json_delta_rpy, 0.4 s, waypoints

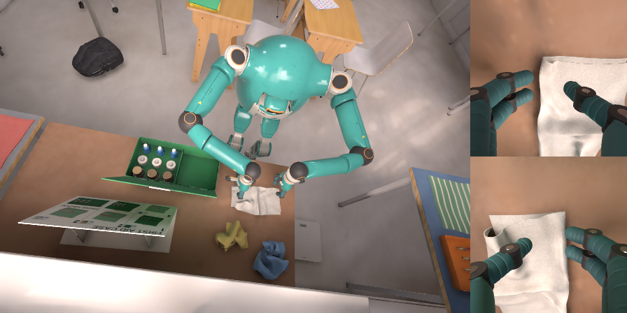R 515 -99 50, -1 -2 -100, -100 -9 1, 36, tips 0 -27 145, 12 26 146, -12 26 146. L 481 95 49, 0 0 -100, 100 9 0, 33, tips 0 25 145, 12 -24 146, -12 -25 147. Base. Camera 846 -265 1028, -45 12 -89, -11 98 18

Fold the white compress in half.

{"right": {"position": {"x": 4.0, "y": 0.4, "z": -22.0}, "rotation": {"roll": 0.1, "pitch": -0.2, "yaw": 0.0}, "grip": 0.29, "thumb": {"thumb_x": 0.0, "thumb_y": 0.1, "thumb_z": -0.1}, "index": {"index_x": 0.0, "index_y": 0.5, "index_z": -0.1}, "middle": {"middle_x": 0.0, "middle_y": -1.0, "middle_z": -0.8}}, "left": {"position": {"x": 0.0, "y": 0.0, "z": -20.0}, "rotation": {"roll": 0.0, "pitch": -0.1, "yaw": 0.0}, "thumb": {"thumb_x": 0.0, "thumb_y": 0.3, "thumb_z": -0.1}, "index": {"index_x": 0.0, "index_y": -1.5, "index_z": 0.5}, "middle": {"middle_x": 0.0, "middle_y": -0.2, "middle_z": 0.1}}, "base": {"forward": 0.0, "left": 0.4, "turn_left": 0.0}}
